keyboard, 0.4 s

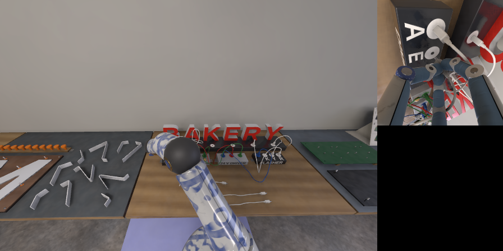R -109 636 581, 28 79 55, 29 -61 73, 2, tips 0 -4 142, 11 3 146, -11 3 146. Base. Camera 716, 0 58 82, 100 0 0

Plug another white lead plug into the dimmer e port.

> d2 f7 w2 k1 z11 middle 1 0 0
